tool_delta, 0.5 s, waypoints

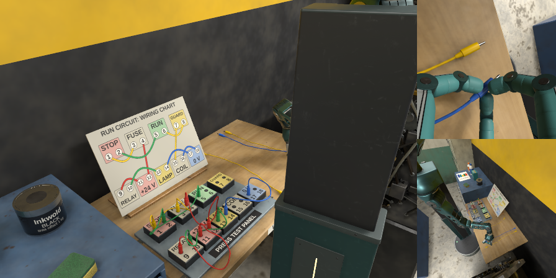R 363 715 1112, 43 87 -25, -7 -25 -97, 10, tips 0 -14 136, 10 6 135, -13 7 136. Base. Camera 757, -2 48 87, 100 4 0

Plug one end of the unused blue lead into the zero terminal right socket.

R488585468504492503490t500504497i498500499m508494493 B500500500
